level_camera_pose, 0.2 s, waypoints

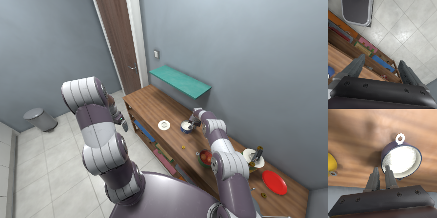R 259 786 558, 9 98 18, -89 0 46, 19. L -291 598 415, 0 100 0, -95 0 31, 94. Base. Camera 865, 0 72 70, 100 0 0
R565697390509598518411500546019 L427649354500600500405500531094 B500500500

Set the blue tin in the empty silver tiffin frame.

R565703390508598518411499545019 B500500501
